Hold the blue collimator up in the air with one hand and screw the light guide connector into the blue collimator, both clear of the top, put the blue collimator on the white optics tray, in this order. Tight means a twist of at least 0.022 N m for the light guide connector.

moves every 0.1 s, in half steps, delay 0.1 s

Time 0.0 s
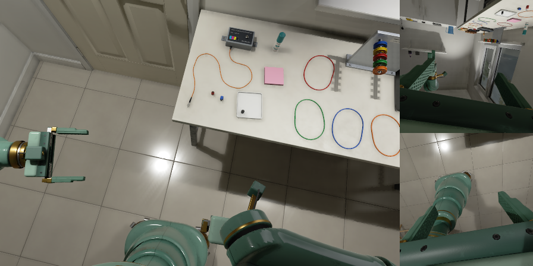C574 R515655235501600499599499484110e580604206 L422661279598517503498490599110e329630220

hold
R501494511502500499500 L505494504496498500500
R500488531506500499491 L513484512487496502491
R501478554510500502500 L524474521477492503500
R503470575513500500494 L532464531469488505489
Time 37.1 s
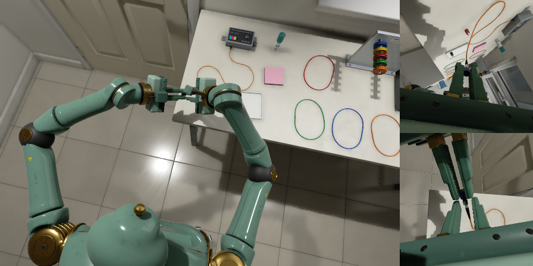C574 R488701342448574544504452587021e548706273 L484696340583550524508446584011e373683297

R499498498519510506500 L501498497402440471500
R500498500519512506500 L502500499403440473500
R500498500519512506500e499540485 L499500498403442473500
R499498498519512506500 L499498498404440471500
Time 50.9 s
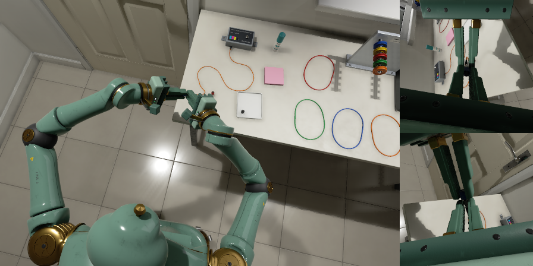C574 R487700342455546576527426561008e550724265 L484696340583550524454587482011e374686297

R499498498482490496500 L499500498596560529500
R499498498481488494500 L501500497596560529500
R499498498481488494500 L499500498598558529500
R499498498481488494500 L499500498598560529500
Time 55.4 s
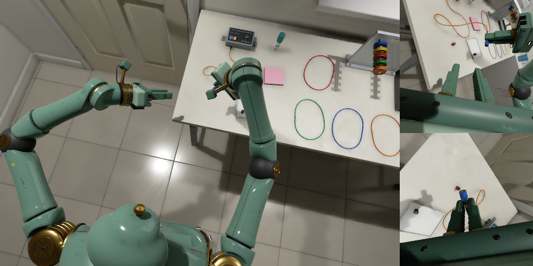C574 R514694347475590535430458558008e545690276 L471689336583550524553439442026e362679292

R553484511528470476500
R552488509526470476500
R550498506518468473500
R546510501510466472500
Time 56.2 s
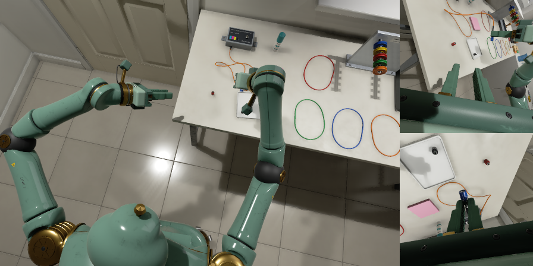C574 R536699349488590541401487500008e551697272 L471689336583550524553439442026e362679292

R537542490489464470500e509502495
R536542491487466471500e509500495
R532542493487470475500e507500496
R526544493486474482500e505500497
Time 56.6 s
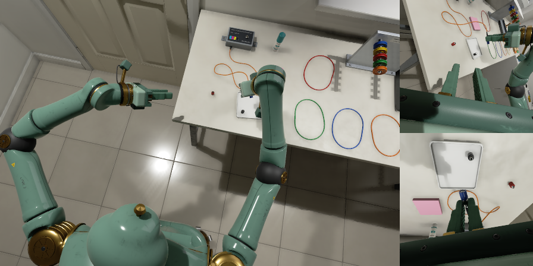C574 R543707347497595532403505478008e552697272 L471689336583550524553439442026e362679292

R518542495486482489500e498500501
R512538496484490495500
R505530497486494498500
R501520497489498501500
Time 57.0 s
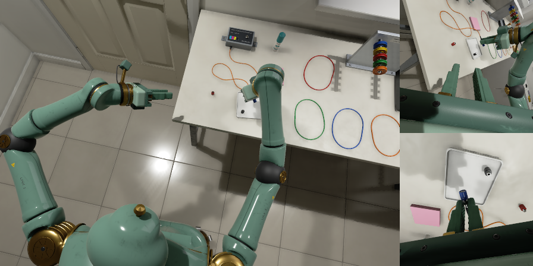C574 R547717347500598520407507465008e552697272 L471689336583550524553439442026e362679292

R499510498
hold
hold
hold
R499506498
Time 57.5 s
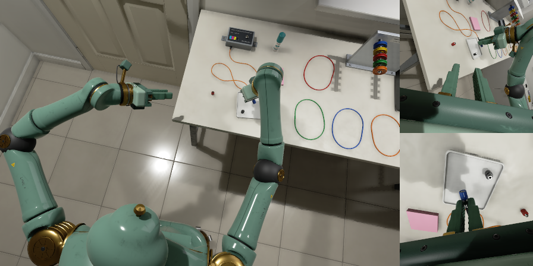C574 R547719346500599517407506464008e550697273 L471689336583550524553439442026e362679292

R500514500
R502520499
R499522498
R499522498
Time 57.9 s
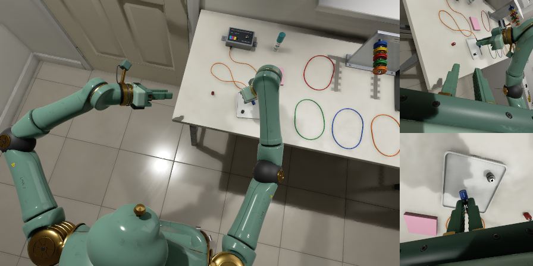C574 R547723347500599517407506464008e551699272 L471689336583550524553439442026e362679292

R500518500
R500512500
R499508498
hold
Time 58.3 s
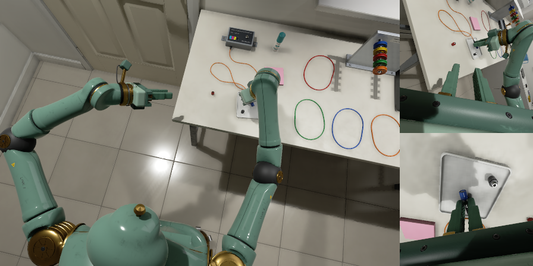C574 R547727347500599517407506464008e551702272 L471689336583550524553439442026e362679292

hold
hold
R501498497500500500510
hold
hold
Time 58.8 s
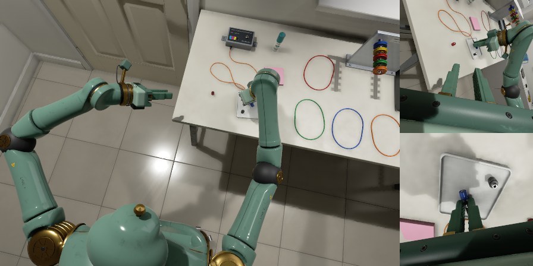C574 R547727346500599517407506464014e551703272 L471689336583550524553439442026e362679292

R500498500
R500492500
R499484498
R498472496502500499500
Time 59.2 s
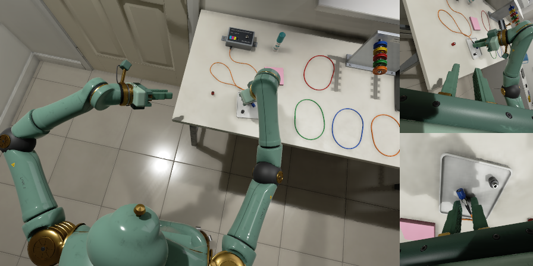C574 R547726347500599517407506464018e551702272 L471689336583550524553439442026e362679292

R499462494504500498500
R500454491510500497500
R497448486517500498500
R494448480524500494507
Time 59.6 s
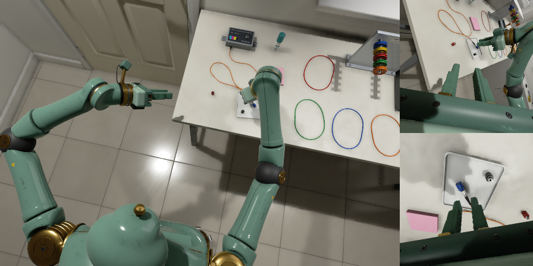C574 R547717345501597523407509465018e554700270 L471689336583550524553439442026e362679292

R493448474530500493500
R494450471533500494500
R495454473532500493500
R495460478526500493505
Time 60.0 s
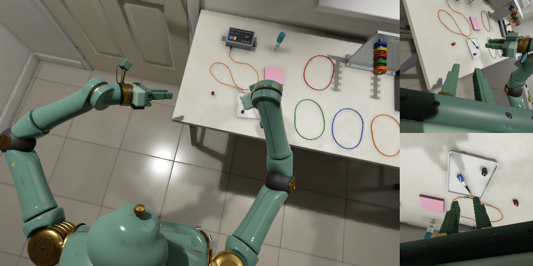C574 R546708341505591541407520468025e561703265 L471689336583550524553439442026e362679292

R495468482521500496500
R496480488513500498500
R497490495
hold
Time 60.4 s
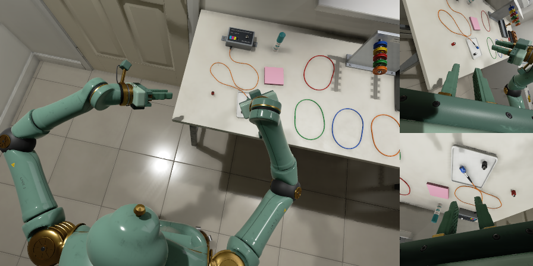C574 R545701337509583556408529472030e565705261 L471689336583550524553439442026e362679292

R502498499500500500500
hold
hold
hold
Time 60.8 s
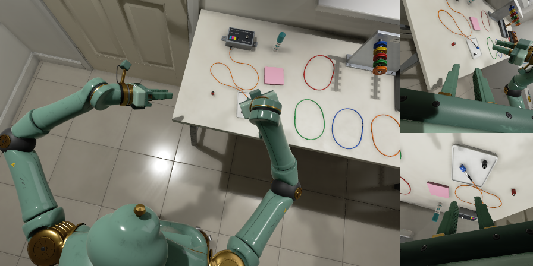C574 R545701337509583556408529472030e566705261 L471689336583550524553439442026e362679292

hold
hold
hold
hold
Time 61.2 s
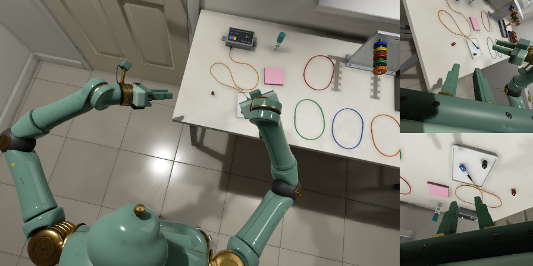C574 R545701337509583556408529472030e566705261 L471689336583550524553439442026e362679292

hold
hold
hold
hold
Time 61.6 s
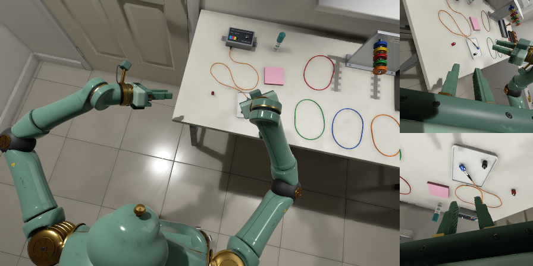C574 R545701337509583556408529472030e566705261 L471689336583550524553439442026e362679292

hold
hold
hold
hold
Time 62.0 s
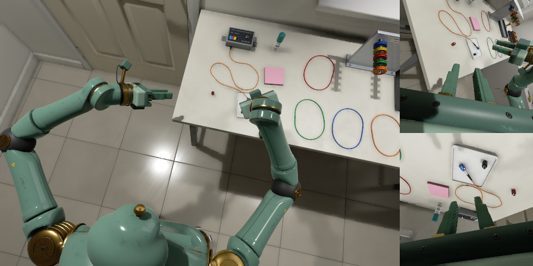C574 R545701337509583556408529472030e566705261 L471689336583550524553439442026e362679292

hold
hold
hold
hold
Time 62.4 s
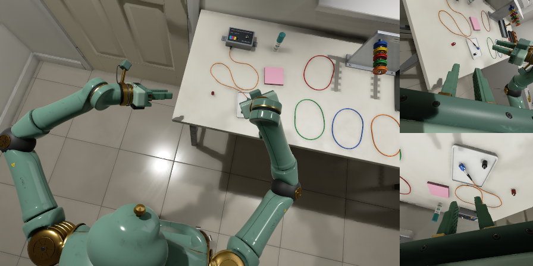C574 R545701337509583556408529472030e566705261 L471689336583550524553439442026e362679292

hold
hold
hold
hold
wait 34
done
